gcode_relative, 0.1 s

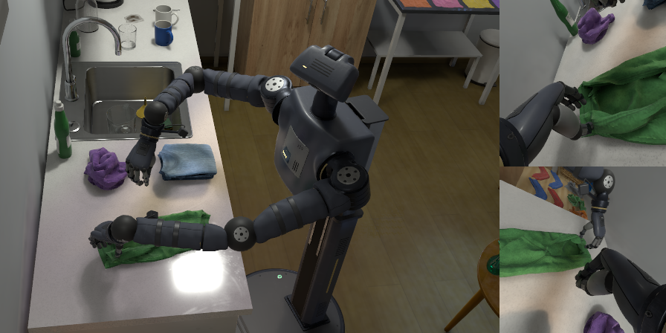R 534 -181 131, 0 1 -100, 69 72 1, 0, tips 14 40 125, 21 49 125, 4 52 125, -13 52 122, -27 53 110. L 683 -25 39, 0 -1 -100, -28 96 -1, 39, tips 15 -20 124, 21 -73 125, 4 -73 125, -12 -74 122, -28 -76 109. Base. Camera 917 1126 1434, -37 -65 -66, -91 41 11

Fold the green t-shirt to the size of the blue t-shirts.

T2 G91 G1 X-0.2 Y0.3 Z1.3 A0.0 B0.0 C0.0 S39.3
